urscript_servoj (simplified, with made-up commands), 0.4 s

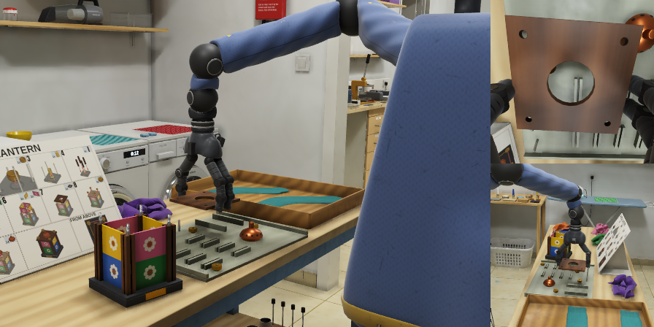R joints 116 35 -121 105 -70 16 -20, 763 -211 113, 0 0 -100, -100 5 0, 126, tips 0 -77 177, 15 72 178, -15 71 178. Torso joints 627. Camera -242 975 506, 58 -79 -19, -80 -59 2
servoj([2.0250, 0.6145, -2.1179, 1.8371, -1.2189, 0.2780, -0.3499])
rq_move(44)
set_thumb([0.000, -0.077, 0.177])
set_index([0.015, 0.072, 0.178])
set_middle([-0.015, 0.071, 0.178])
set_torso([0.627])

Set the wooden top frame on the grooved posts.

servoj([2.0396, 0.5091, -2.0359, 1.8851, -1.2393, 0.3124, -0.1623])
rq_move(69)
set_thumb([0.000, -0.054, 0.178])
set_index([0.015, 0.055, 0.180])
set_middle([-0.015, 0.053, 0.179])
